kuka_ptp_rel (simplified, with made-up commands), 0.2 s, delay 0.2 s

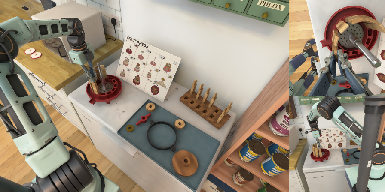R joints -73 43 -50 87 29 67 105, 449 324 185, 1 -10 -99, 100 5 1, 6. Torso joints 407. Base. Camera 27 -236 815, 55 32 -77, 51 -86 1

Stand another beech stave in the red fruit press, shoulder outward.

PTP_REL {A1 0.30, A2 0.66, A3 0.56, A4 0.48, A5 0.46, A6 -1.10, A7 -0.25}
GRIP(0.0)
